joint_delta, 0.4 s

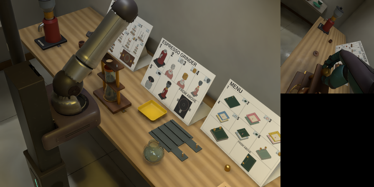R joints 3 48 51 104 -24 17 -32, 416 360 288, 0 -1 -100, 14 99 -1, 18, tips 12 27 124, 24 59 126, 6 61 125, -10 42 56, -22 42 51. Torso joints 823. Base. Camera -359 -1049 1377, 44 61 -65, 81 -59 0

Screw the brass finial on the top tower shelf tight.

R170344126574632330795485t505518495i498492497m500493497r500500500l500500500 B500500500
